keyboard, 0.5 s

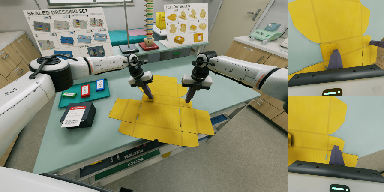R 259 464 420, 1 100 3, 98 0 -19, 0. L 42 478 464, 42 90 -6, 89 -43 -17, 0. Base. Camera 501, 0 71 70, 100 0 0

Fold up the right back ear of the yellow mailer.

R> d47 f22 s10
